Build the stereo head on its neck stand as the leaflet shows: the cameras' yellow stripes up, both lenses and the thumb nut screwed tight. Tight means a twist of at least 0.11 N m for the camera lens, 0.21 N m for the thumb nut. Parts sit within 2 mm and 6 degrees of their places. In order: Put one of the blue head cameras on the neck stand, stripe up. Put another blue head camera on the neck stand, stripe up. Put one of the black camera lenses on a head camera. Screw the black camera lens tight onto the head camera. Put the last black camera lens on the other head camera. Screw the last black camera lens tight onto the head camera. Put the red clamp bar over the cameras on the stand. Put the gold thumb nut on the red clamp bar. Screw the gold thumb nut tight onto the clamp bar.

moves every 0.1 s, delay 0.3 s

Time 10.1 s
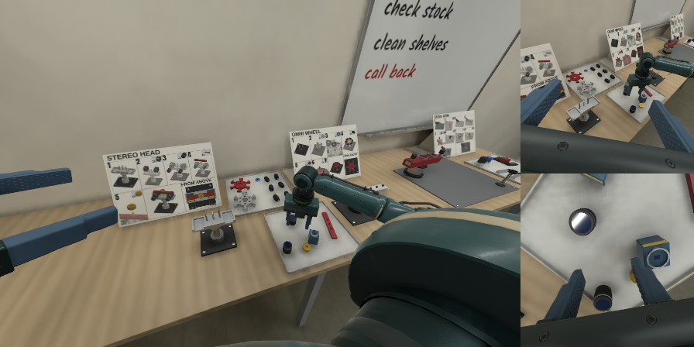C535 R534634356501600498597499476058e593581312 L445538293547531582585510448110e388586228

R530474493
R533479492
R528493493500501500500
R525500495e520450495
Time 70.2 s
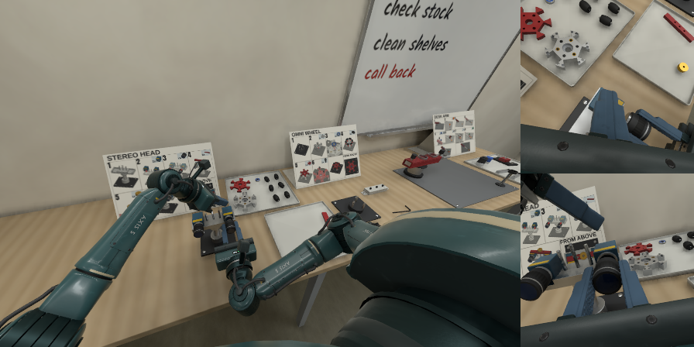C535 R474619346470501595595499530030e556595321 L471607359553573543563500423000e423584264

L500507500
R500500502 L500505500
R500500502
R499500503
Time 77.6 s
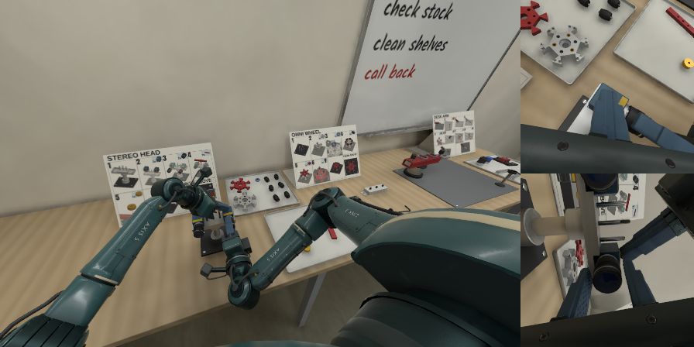C534 R474619348470500595475404492034e545582331 L471612359553573544563500422000e424586263

R500500500499500501494
hold
R500500500500500500494
hold
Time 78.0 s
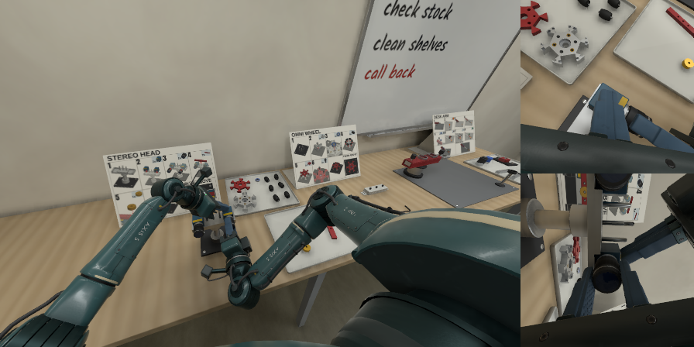C534 R474619348470501595473404492030e545581331 L471612359553573544563500422000e424586263

hold
R500500500493500523500
R500500500486500545500
R500500500483500554500
R500500500483500554500
R500500500483500554500e511513490
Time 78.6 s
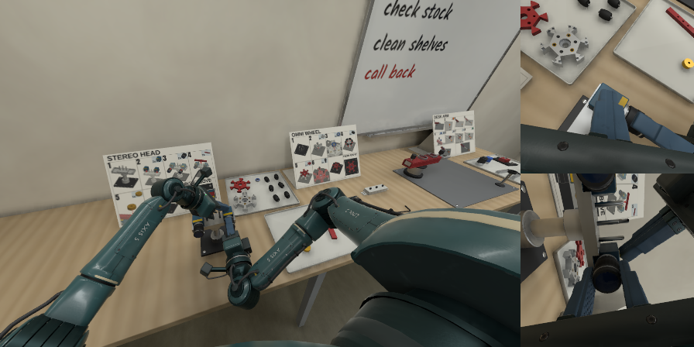C534 R474619348470501595495400499030e546583331 L471612359553573544563500422000e424586263

R500500500484500554500
R500500500484500554500
R500500500483500555500
R500499500483500555500e508511489
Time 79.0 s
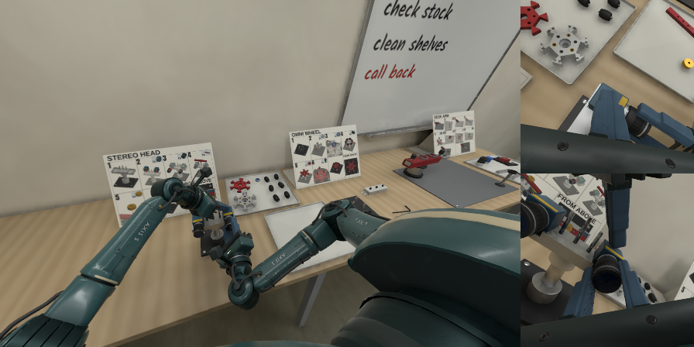C534 R474619348470501595568430522030e552589326 L471612359553572544563500422000e424586263

R500499500483500554500
R500499500484501554500
R500500500484501555500e506511488
R500499501484501555500
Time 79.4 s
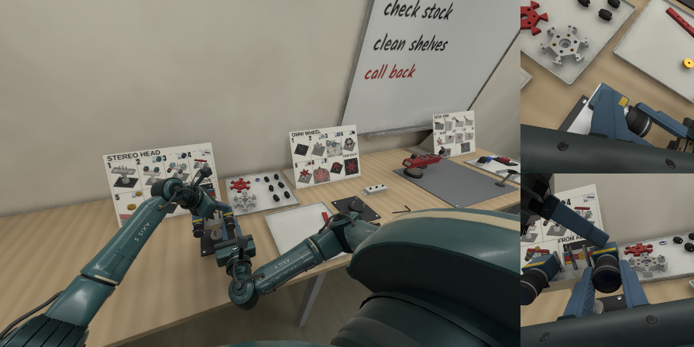C534 R473619348469502595594518530030e558596320 L471612359553572544563500422000e424586263

R501499501483500554500
R501500500483500554500e506510488
R501500500484501554500
R501500500483501554500
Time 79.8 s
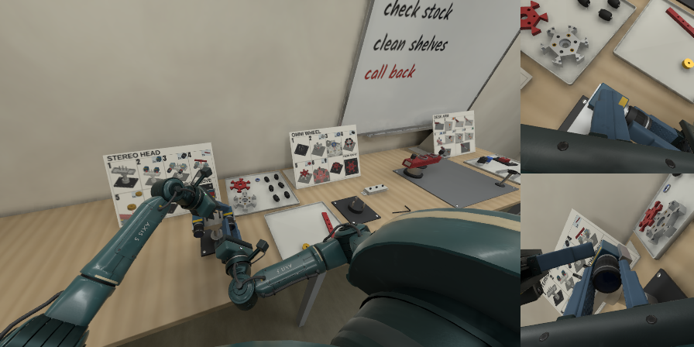C534 R473619348469501595550586515030e561601314 L471612359553572544563500422000e424586263

R501500501483501555500e504508488
R501500501483501555500
R501500501483500554500
R501500500483500554500e503508487
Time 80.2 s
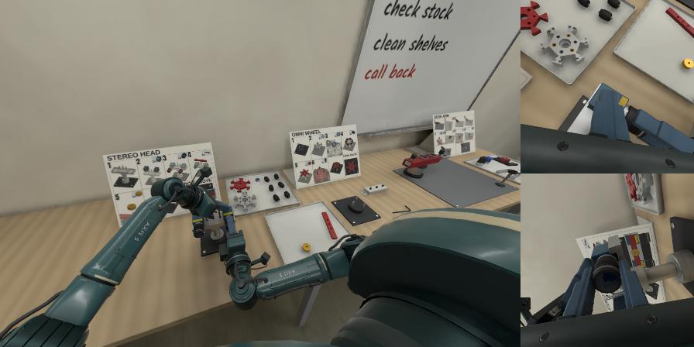C534 R473619348469501595482598493030e562604310 L471611359553572544563500422000e424586263

R501500500483501554500
R500501500483501554500
R500501500483500554500e501507487
R500501500483500554500
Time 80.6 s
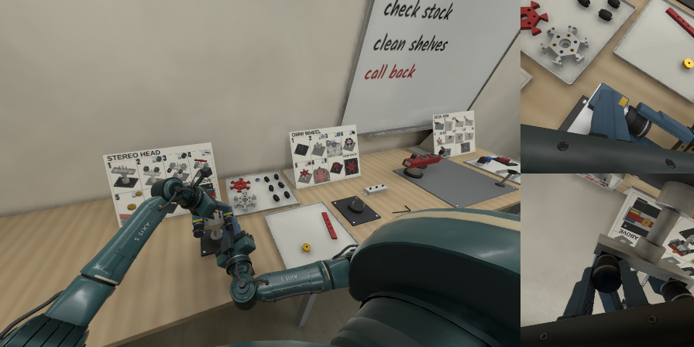C534 R473619348469501595413541472030e564608303 L471612359553572544563500422000e424586263

R500501500482500555500
R500501500482500555500e501507487
R500500500483500554500
R500500500483500554500
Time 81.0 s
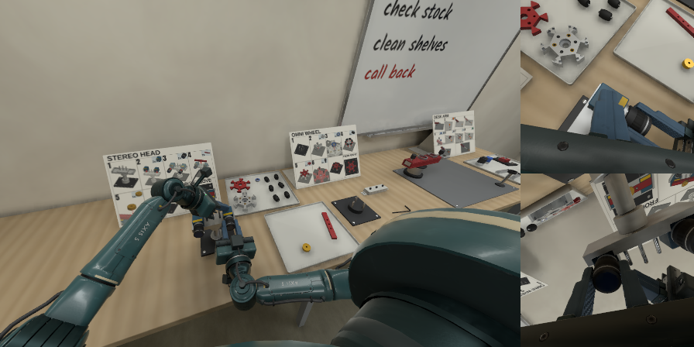C534 R473619348470501595413458472030e564612297 L471612359553572544563500422000e424586263

R500500500484500551515e500505488
R500500500490500532510
hold
hold
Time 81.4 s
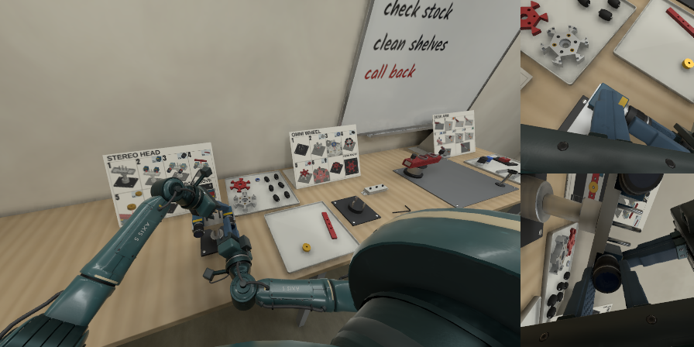C534 R473619348470501595470405491031e564614291 L471611359553572544563500422000e424586263

R500501500500500500500
hold
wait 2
R500500501507500477500
R500500501514500455500
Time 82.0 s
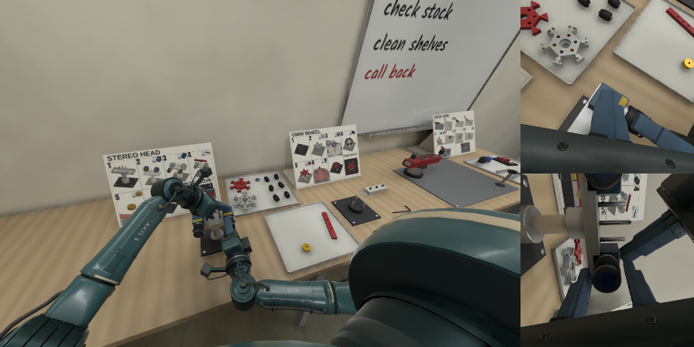C534 R473619348470501595480402494040e564614291 L471611359553572544563500422000e424586263

R499500501516500447500e500493515
R500501500516500446500
R500500501517500445500
R500500500517500446500e499493515
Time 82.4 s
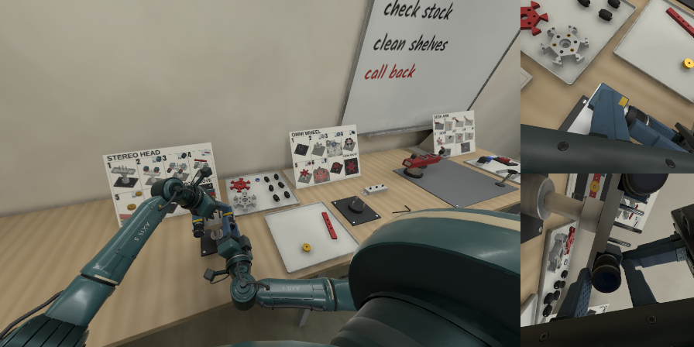C534 R473619348470501595442420482040e565613292 L471611359553572544563500422000e424586263

R500501500517500446500
R500500501517500446500e498492515
R499500501516500446500
R500500501516500446500e497492515
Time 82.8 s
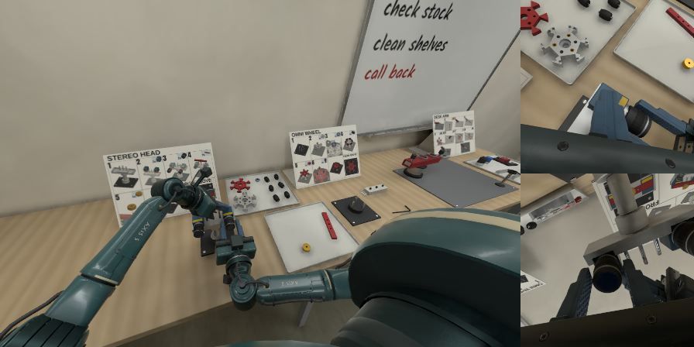C534 R473619348470500595405503470040e564610300 L471612359553572544563500422000e424586263

R500501500517500446500
R500500500517500446500
R500501500517500445500e495491514
R500500501517500445500
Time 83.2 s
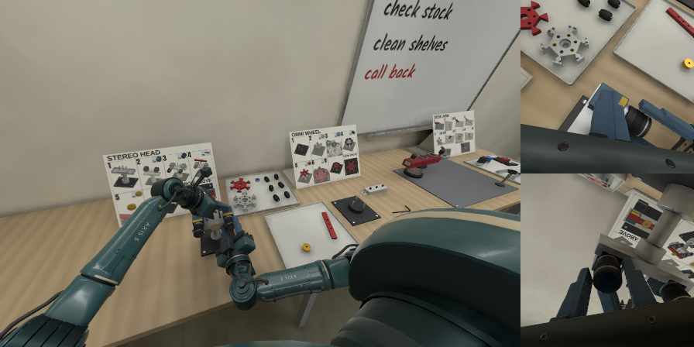C534 R473619348469501595439577480040e563606306 L471611359553572544563500422000e424586263

R500500501517500446500
R500500500517500446500e494490513
R500501500517500446500
R500500501517500446500
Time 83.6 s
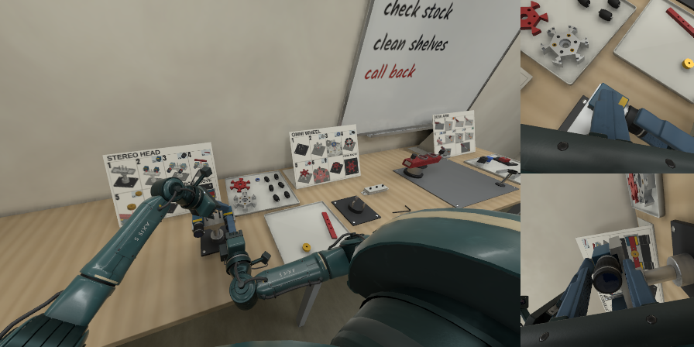C534 R473619348470501595505600501040e562603311 L471611359553572544563500422000e424586263

R500500501517501446500e493490513
R499500501517500446500
R499501501516500446500
R500501500516500446500e491488512
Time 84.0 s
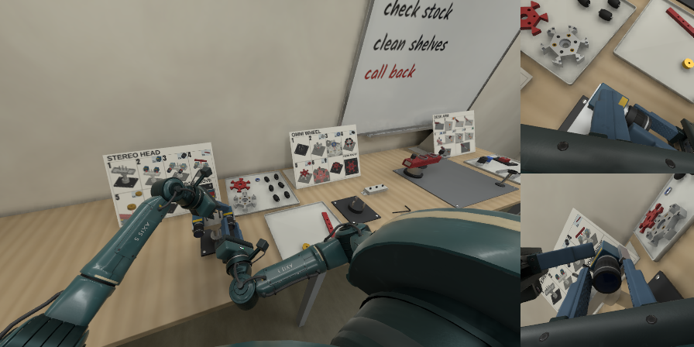C534 R474619348470501595580554525040e559598318 L471611359553572544563500422000e424586263

R500500500517500446500
R500500501517500446500
R500501501517500446500e489487512
R500500500517500446500
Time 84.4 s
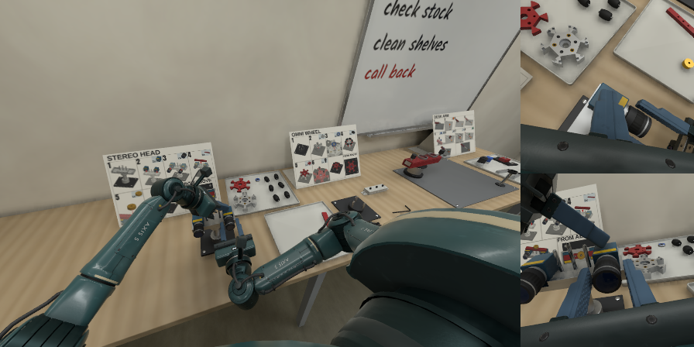C534 R474619348470501595592473529040e555593323 L471611359553572544563500422000e424586263

R500500500517500446500
R500500500516500446500
R499500501516500446500e485484511
R499500501515500449494
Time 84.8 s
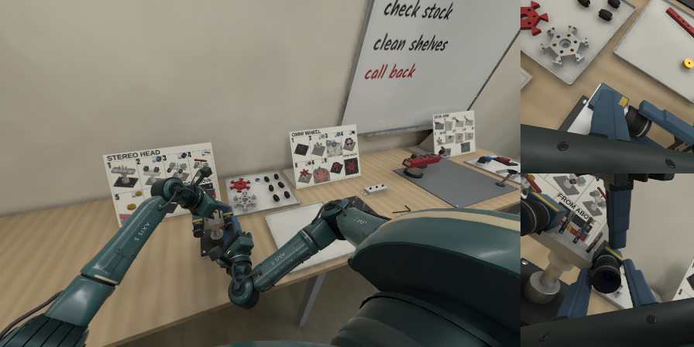C534 R474619348470500595541410513040e551587328 L471611359553572544563500422000e424586263

R500501501510501468500
R500501500504500489494
hold
R500500500500500500494
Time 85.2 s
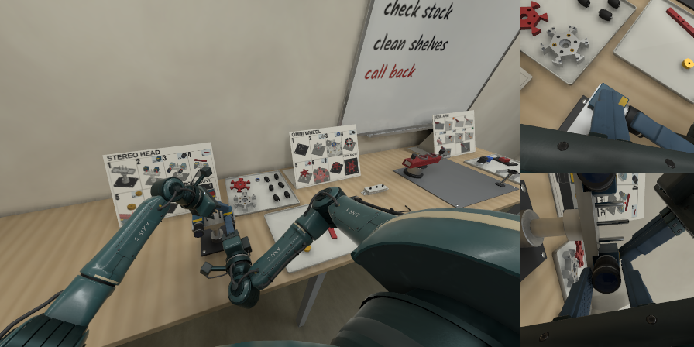C534 R474619349470501595478403494034e546582331 L471611359553572544563500422000e424586263

hold
R500500500500500500494
hold
hold
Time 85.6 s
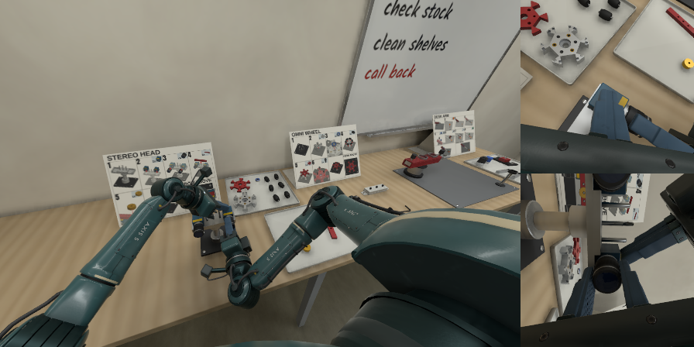C534 R474619348470500595474404492030e545582331 L471611359553572544563500422000e424586263

R500500500493500523500
R500500500486500545500
R500500500483500554500
R500500500483500554500e512513490
R500500500483500554500
R500500500483500554500
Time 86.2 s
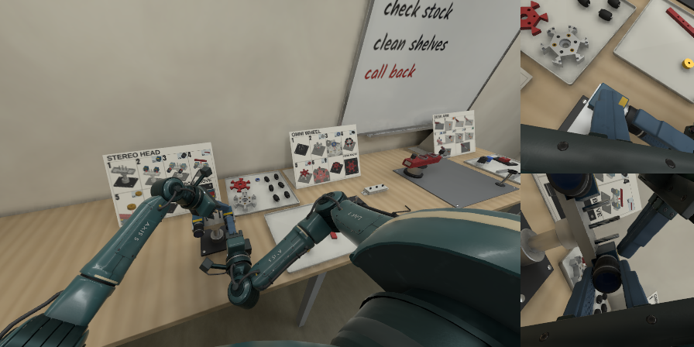C534 R474619348470501595526404509030e550587328 L471611359553572544563500422000e424586263

R500500500483500554500
R500500500483500554500e509511489
R500500500483500554500
R500500500483500554500
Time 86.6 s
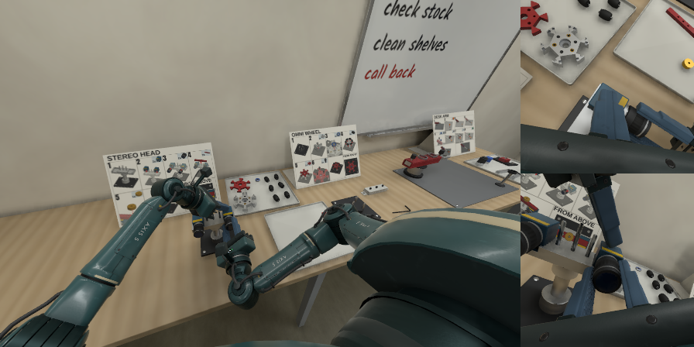C534 R473619348470501595586457527030e555593323 L471612359553572544563500422000e424586263

R500500500483500555500e507511489
R500500500483500555500
R500500500483500554500
R500500500483500554500
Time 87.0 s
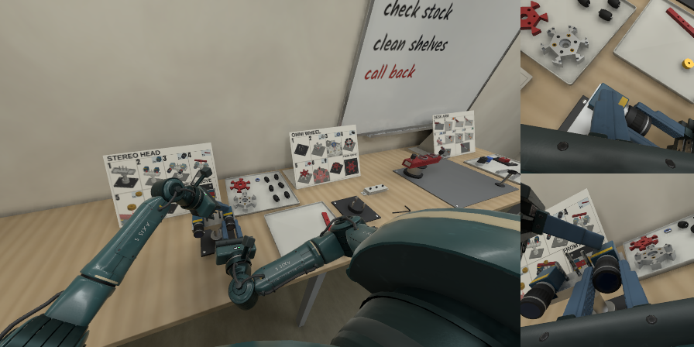C534 R473619348470501595588539527030e558597318 L471612359553572544563500422000e424586263

R500500500483500554500e505509489
R500500500483500554500
R500500500483500554500
R500500500483500554500e504508487
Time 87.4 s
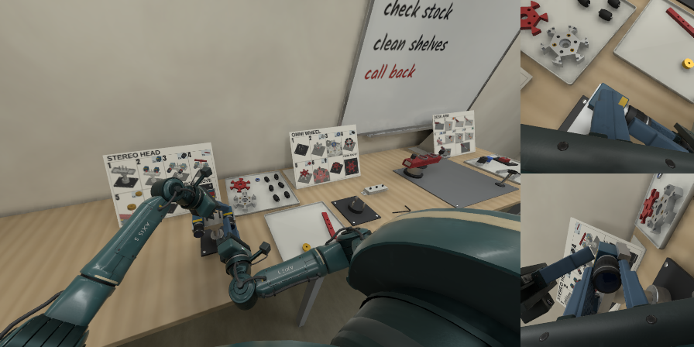C534 R473619348469501595540591512030e561601314 L471612359553572544563500422000e424586263

R500500500483500554500
R500500500483501554500
R500500500483501554500e502508488
R500500500483500555500
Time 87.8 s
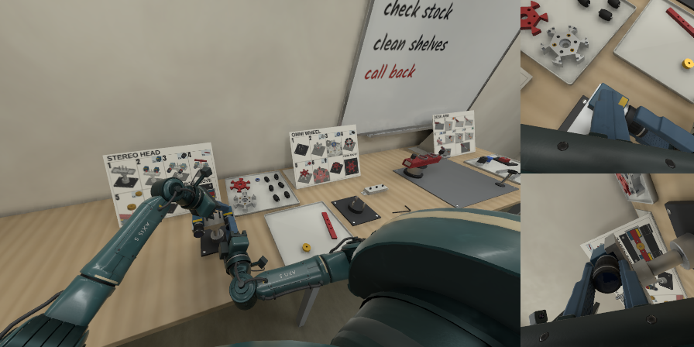C534 R473619348469501595453587484030e563606307 L471612359553572544563500422000e424586263

R500500500483500555500
R500500500483500554500e502507487
R500500500483500554500
R500500500483500554500
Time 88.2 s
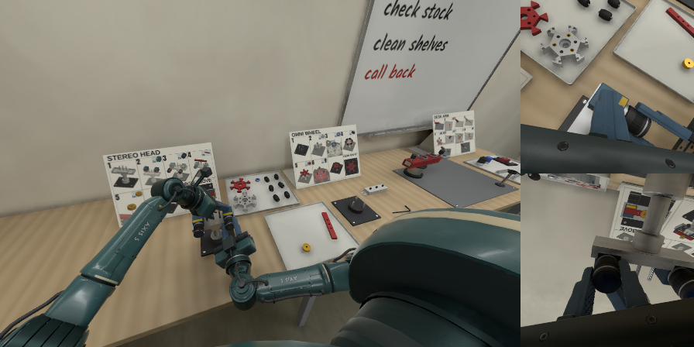C534 R473619348470501595409530471030e564608303 L471612359553572544563500422000e424586263

R500500500483500554500e501507487
R500500500483500554500
R500500500483500555500e500506487
R500500500484500551515
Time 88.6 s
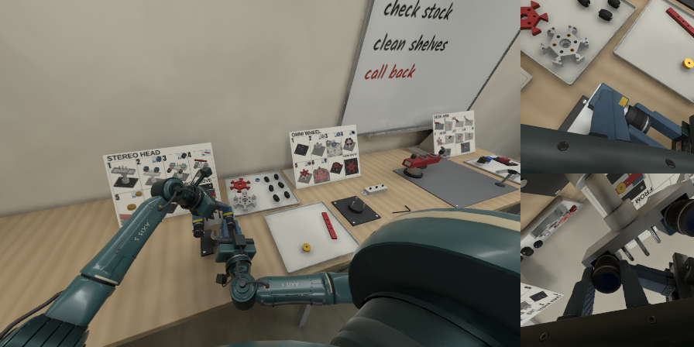C534 R473619348469501595418449474030e564612296 L471612359553572544563500422000e424586263

R500500500490500532510
hold
hold
hold
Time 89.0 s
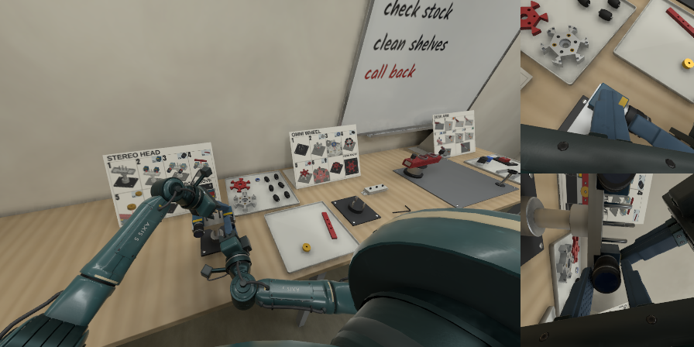C534 R473619348469501595477403493039e564614291 L471611359553572544563500422000e424586263

hold
R500501501507500478500e500496508
R500501501514500456500
R500500501517500446500
R500500500516500446500e500494515
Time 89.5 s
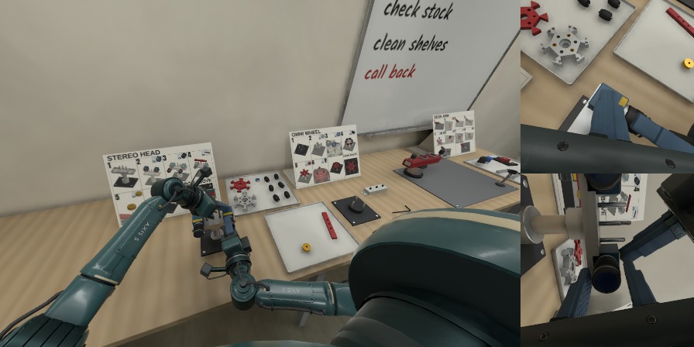C534 R473619348469501595469406491040e564614291 L471612359553572544563500422000e424586263

R500500500516500446500
R500500501517500446500e499493515
R500500501517500446500
R500500501517500446500e498492515
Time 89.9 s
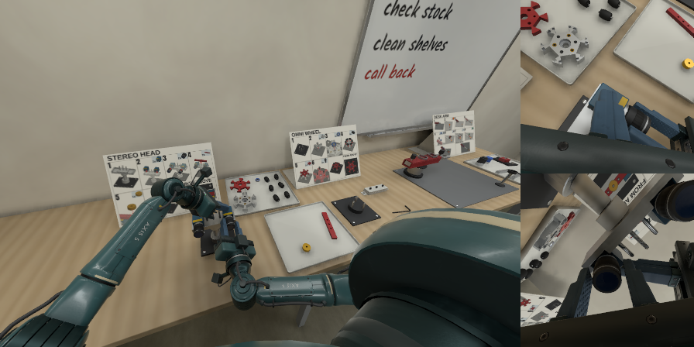C534 R473619348469501595412461472040e565611297 L471611359553572544563500422000e424586263

R500501500517500446500
R500501500517500446500e497492514
R500501500517501446500
R500500501517501446500
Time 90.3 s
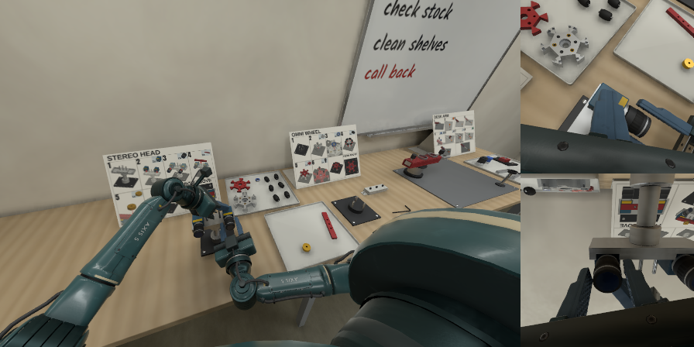C534 R473619348469501595414543472040e564608303 L471611359553572544563500422000e424586263

R500500501516500446500e496490515
R500500501516500446500
R500500501517500446500
R499500500517500446500e495491513
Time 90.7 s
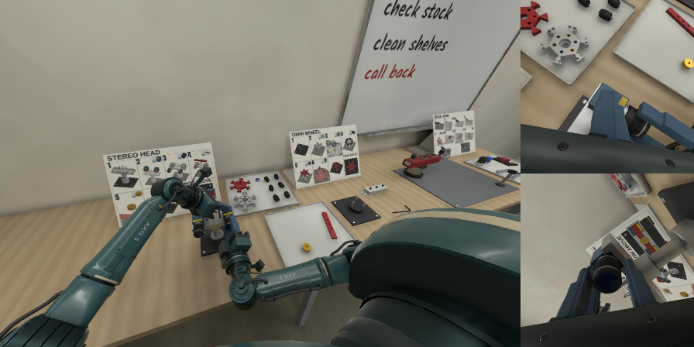C534 R473619348470501595474596491040e562605309 L471611359553572544563500422000e424586263

R500500500517500446500
R500500501517500446500
R500501501516500446500e493489513
R500501501517500446500
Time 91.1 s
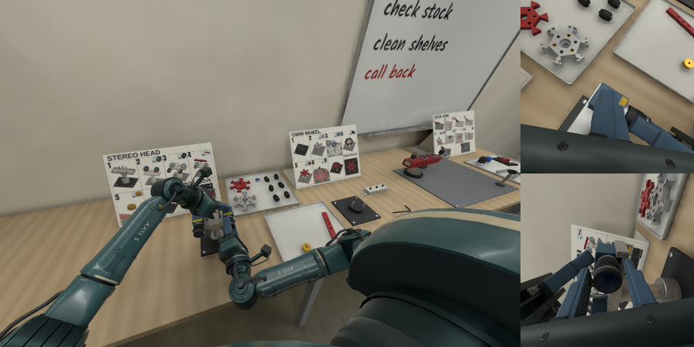C534 R473619348470500595551585516040e560600315 L471611359553572544563500422000e424586263

R500500500517500446500
R500501500517500446500e491488512
R499500500517500446500
R500500501517501446500
